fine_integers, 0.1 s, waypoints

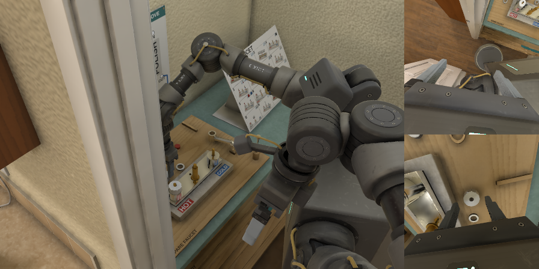R 557 -225 62, 0 0 -100, 90 -45 0, 60. L 196 244 554, 21 2 -98, -36 -93 -10, 110. Base. Camera 217 658 1129, 16 -70 -69, -98 -21 0
55679,-22480,6248,26706,16542,34,5994,19560,24387,55350,-30115,5743,-3116,11000,0,0,0

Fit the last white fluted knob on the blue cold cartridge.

55699,-22487,4800,26783,16597,144,6050,19522,24362,55363,-30127,5744,-3043,11000,2,0,4
